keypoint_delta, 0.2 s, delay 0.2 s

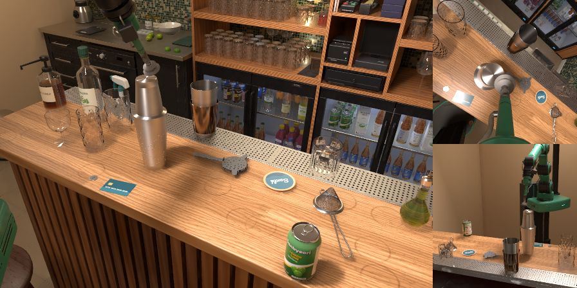R -163 323 887, 24 88 40, 93 -33 16, 40. Camera 631, 0 52 85, 100 0 0

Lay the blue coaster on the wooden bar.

R554547452543481531538466508
